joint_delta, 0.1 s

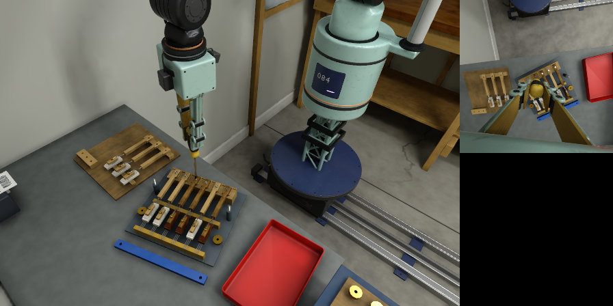R joints 3 40 101 -1 39 -167, 816 -46 227, 0 -1 -100, 27 96 -1, 31. Torso joints 148. Base. Camera 1207 422 785, -53 -46 -72, -66 75 1

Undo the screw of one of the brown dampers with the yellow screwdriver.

R502501499507501492491 B500500500
